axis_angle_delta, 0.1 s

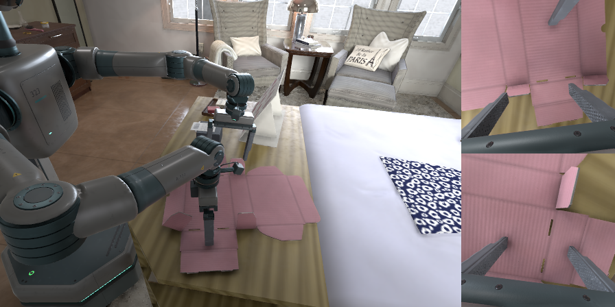R 625 -255 15, 1 0 -100, 9 -100 0, 128. L 679 -15 91, -13 -8 -99, -99 -9 14, 128. Base. Camera 657 -764 641, 4 81 -59, 100 -2 4

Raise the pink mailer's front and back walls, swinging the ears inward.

right position: -0.1 0.0 -1.3; rotation: -0.07 0.80 0.60 0.8; gripper: 12.8
left position: -2.7 -0.2 0.0; rotation: 0.16 0.98 0.14 0.7
base: 0.0 0.0 0.0
